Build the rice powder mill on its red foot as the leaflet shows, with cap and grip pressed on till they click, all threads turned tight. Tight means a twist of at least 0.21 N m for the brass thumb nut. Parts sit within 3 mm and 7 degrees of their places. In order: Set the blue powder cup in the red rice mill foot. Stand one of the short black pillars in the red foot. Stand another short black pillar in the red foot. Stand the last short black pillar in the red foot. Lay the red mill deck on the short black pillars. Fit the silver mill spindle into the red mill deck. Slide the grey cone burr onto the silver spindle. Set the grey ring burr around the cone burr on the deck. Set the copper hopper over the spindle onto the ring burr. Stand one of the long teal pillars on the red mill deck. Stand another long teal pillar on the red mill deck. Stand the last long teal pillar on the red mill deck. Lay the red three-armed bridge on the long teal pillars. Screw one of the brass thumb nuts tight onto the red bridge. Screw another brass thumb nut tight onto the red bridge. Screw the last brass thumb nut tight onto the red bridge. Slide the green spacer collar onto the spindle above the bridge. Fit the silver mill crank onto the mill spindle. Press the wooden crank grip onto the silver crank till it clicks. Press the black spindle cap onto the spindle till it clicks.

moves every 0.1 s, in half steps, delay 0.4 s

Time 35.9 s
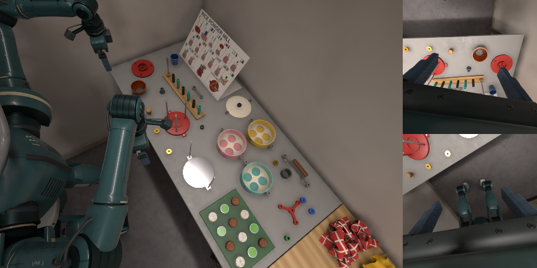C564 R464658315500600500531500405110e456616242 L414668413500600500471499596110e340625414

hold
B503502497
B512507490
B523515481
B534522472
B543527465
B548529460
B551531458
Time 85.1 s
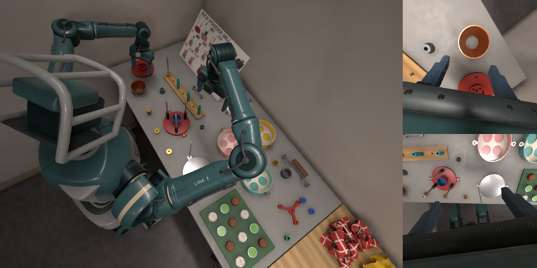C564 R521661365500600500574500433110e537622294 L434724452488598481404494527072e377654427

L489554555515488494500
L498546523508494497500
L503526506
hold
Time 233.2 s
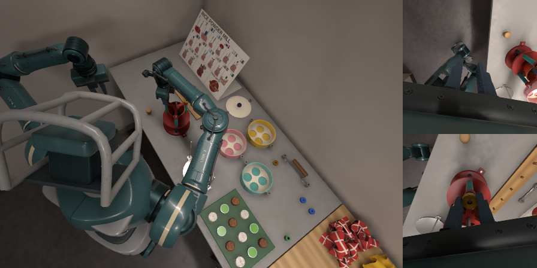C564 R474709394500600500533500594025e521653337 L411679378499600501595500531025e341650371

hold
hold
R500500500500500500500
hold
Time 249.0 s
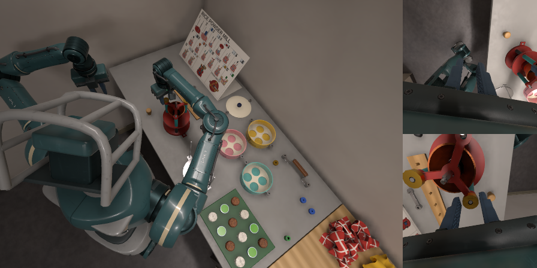C564 R474710394500600500437500422034e522657337 L411679378499600501595500531025e341650371

R500500500500394500500
R500500500500394500500
R500500500500394500500
R500500500500394500500
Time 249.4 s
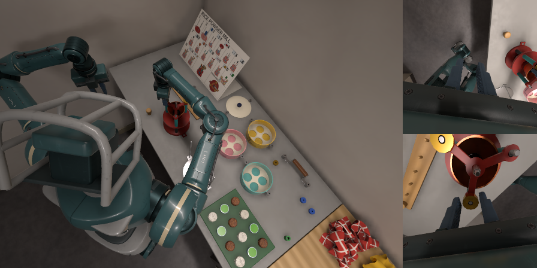C564 R474710394500600500509500400034e522658337 L411679378499600501595500531025e341650371

R500500500500394500500
R500500500500396500500
R500500500500400500500
R500500500500422500500
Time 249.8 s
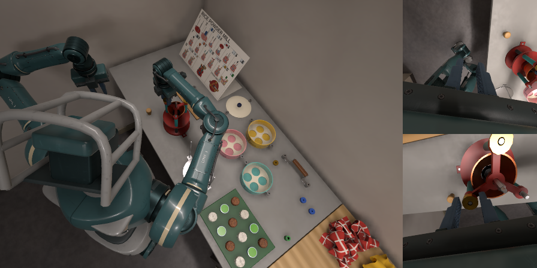C564 R474710394500600500577500436034e522658337 L411679378499600501595500531025e341650371

R500500500500452498483
R500500500500490498500
R498500500500526500500
R500500500500564500500
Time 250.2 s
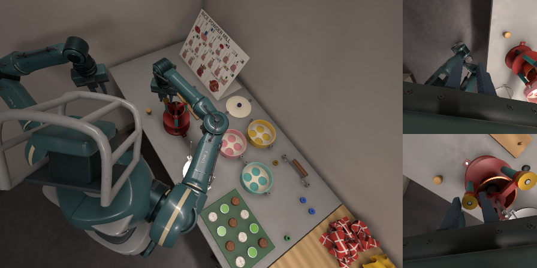C564 R474710394500600500600500500034e522659337 L411679378499600501595500531025e341650371

R500500500502592500500
R500500500502604500500
R500500500500604502500
R500500500500606502500
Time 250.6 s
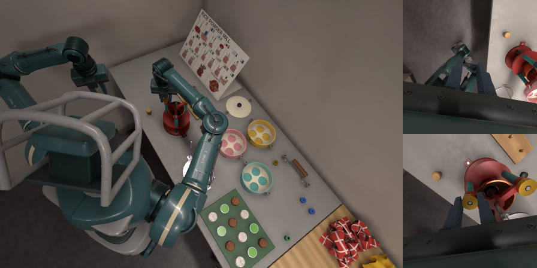C564 R474710394500600499599500485025e522658337 L411679378499600501595500531025e341650371

R500500500500606500500
R500500500500606500500
R498500500500606500500
R498500502502606500500
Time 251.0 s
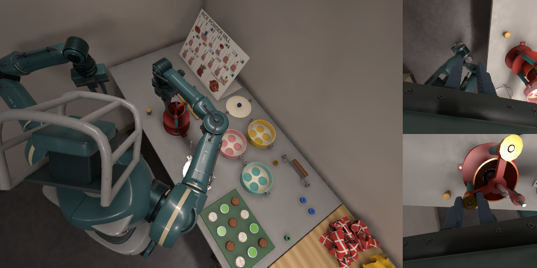C564 R474710394500600500561499421025e522658337 L411679378499600501595500531025e341650371

R498500502502604500500
R498500502502606500500
R498500502502606500500
R500500502502606500500
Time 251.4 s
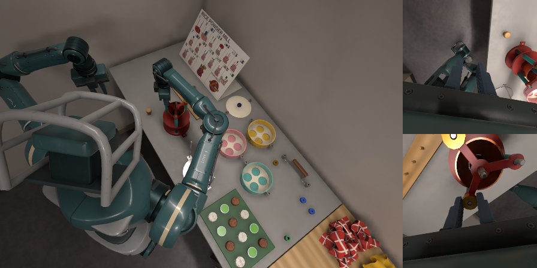C564 R474710394500600499488500401025e522657337 L411679378499600501595500531025e341650371

R500500502502600500500
R501500504502576500500
R501500504502550500500
R501500504502538500500
